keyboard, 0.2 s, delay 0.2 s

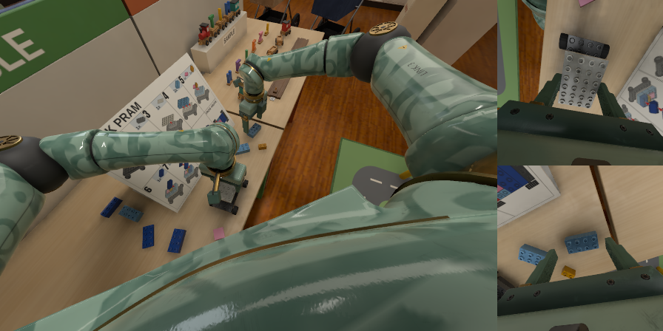R 17 501 467, 0 100 -1, 57 0 82, 84. L -66 476 192, -2 100 0, -94 -2 33, 63. Base. Camera 556, 0 88 48, 100 0 0

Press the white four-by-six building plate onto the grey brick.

L> f2 x10
